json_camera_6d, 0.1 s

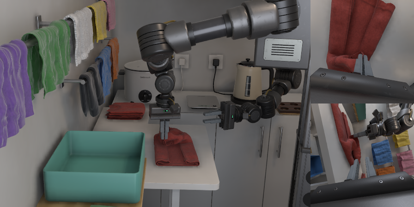R 208 58 1717, -93 9 -35, 2 -95 -30, 20. L 33 121 1590, -2 95 30, -99 3 -15, 3. Base. Camera 645, 1 -95 -30
{"right": {"position": [0.208, 0.058, 1.717], "rotation": [0.358, 0.282, -0.890, 0.015, -0.955, -0.297], "gripper": 0.020}, "left": {"position": [0.033, 0.121, 1.590], "rotation": [0.148, 0.300, -0.942, -0.989, 0.030, -0.146], "gripper": 0.003}, "base": [0.000, 0.000, 0.000]}

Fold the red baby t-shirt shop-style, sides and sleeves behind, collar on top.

{"right": {"position": [0.209, 0.058, 1.717], "rotation": [0.358, 0.282, -0.890, 0.015, -0.955, -0.297], "gripper": 0.020}, "left": {"position": [0.029, 0.113, 1.592], "rotation": [0.070, 0.295, -0.953, -0.997, -0.004, -0.075], "gripper": 0.005}, "base": [0.000, 0.000, 0.001]}
